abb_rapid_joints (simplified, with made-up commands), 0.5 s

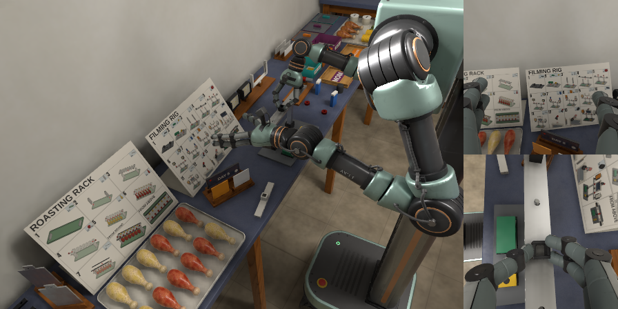R joints 5 6 99 34 -93 7, 477 -163 184, 15 46 -87, 99 -7 14, 14, tips 0 -16 144, 12 14 145, -12 16 145. L joints -36 10 139 0 -23 92, 453 238 383, 98 -7 -18, -10 -99 -11, 126, tips 0 75 145, 12 -74 147, -12 -74 147. Torso joints 930. Base. Camera 17 848 1000, 43 -58 -69, -86 -51 -11
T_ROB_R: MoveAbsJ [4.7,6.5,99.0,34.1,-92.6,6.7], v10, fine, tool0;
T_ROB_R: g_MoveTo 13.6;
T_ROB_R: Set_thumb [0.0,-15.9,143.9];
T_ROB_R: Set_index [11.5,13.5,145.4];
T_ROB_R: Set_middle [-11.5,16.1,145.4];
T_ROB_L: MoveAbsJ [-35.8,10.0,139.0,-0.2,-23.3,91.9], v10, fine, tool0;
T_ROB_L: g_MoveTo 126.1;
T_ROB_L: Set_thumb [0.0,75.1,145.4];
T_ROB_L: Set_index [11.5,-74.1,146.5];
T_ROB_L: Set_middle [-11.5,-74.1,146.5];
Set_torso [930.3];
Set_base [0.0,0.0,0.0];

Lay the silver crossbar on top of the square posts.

T_ROB_R: MoveAbsJ [4.3,6.3,97.3,34.0,-90.9,5.7], v30, fine, tool0;
T_ROB_R: g_MoveTo 0.0;
T_ROB_R: Set_thumb [0.0,13.3,128.2];
T_ROB_R: Set_index [11.5,-9.8,133.4];
T_ROB_R: Set_middle [-11.5,-15.1,127.0];
Set_base [0.2,-0.2,0.0];
